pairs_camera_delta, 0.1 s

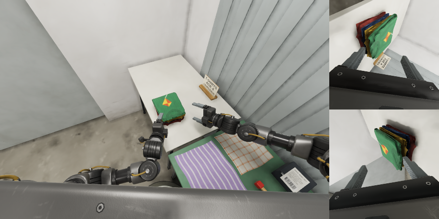R 181 13 757, -65 -30 69, 14 85 51, 92. L -15 73 721, 16 -47 87, -7 -88 -47, 92. Base. Head 2 54. Camera 789, 0 -59 -81

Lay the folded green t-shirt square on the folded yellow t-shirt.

R: position x=+7 y=-13 z=-16 rotation rx=+1.0 ry=-0.2 rz=+0.1 grip=+7 | L: position x=-17 y=-4 z=-22 rotation rx=+0.7 ry=+2.6 rz=+3.6 grip=+7 | head pan=-0.1 tilt=+0.0
